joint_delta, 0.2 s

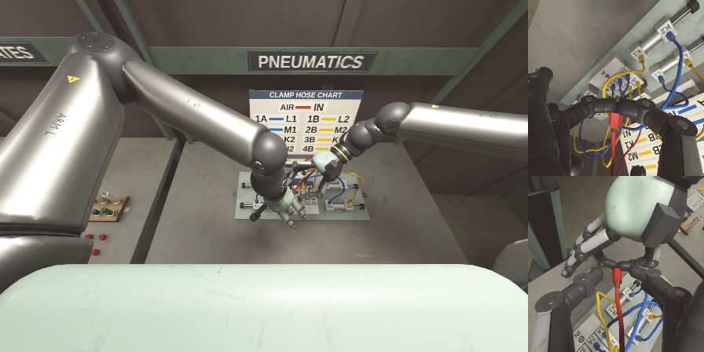R joints 94 57 -110 115 -44 44 100, 375 -102 344, -42 71 -56, 63 67 38, 30, tips 0 -24 145, 23 102 129, 0 23 146, -23 38 147. L joints 100 7 -107 125 -66 -16 66, 364 -58 276, 19 -20 -96, 77 64 2, 0, tips 0 9 128, 23 -78 145, 0 -6 130, -23 -79 145. Torso joints 924. Base. Head 0 57. Camera 125 -2 817, 54 0 -84, 0 -100 0

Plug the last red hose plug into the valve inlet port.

R488496472493552486445501t500500500i500500500m500500500r500500500 L500500501500500501500500t500483487i500500500m500526478r500500500 B500500500
